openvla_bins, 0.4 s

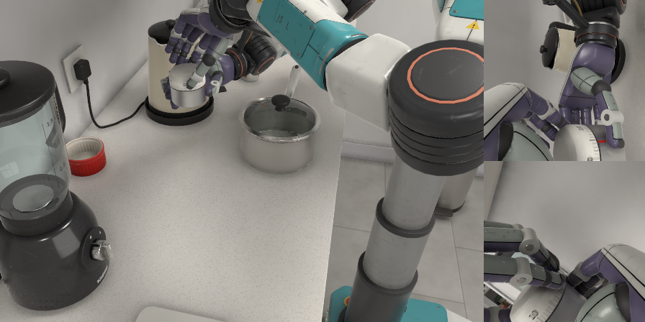R -93 -128 824, -8 62 -78, -100 -6 6, 55, tips 14 14 122, 21 84 123, 4 84 123, -12 77 120, -28 79 107. L -89 -155 795, -52 74 43, 22 60 -77, 54, tips 15 -14 123, 21 -83 123, 4 -81 123, -12 -74 120, -27 -76 107. Camera 1564, 1 -78 -62

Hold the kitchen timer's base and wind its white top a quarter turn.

128 128 128 128 128 128 112 128 128 128 128 128 128 128 128 128 128 128 128 128 128 128 127 129 127 130 202 185 106 128 128 128 128 128 128 128 128 128 128 128 128 128 128 128
